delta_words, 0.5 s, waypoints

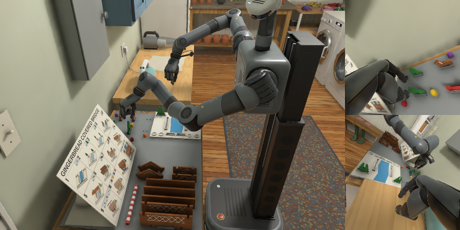R -3 699 1390, 0 100 0, -50 0 -86, 9, tips 17 28 123, 25 64 125, 6 44 75, -13 40 67. L -239 750 1087, -2 99 -13, 93 7 36, 9, tips 17 -28 124, 25 -64 125, 6 -44 75, -13 -40 67. Base. Camera 1638, 0 56 83, 100 1 0

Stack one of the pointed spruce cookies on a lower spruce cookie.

R right 0 open 1t500500500i500499500m500500499r500500500 L left 4 down 3 near 3 ccw 3t500500500i500500500m500500500r500500499 B500500500
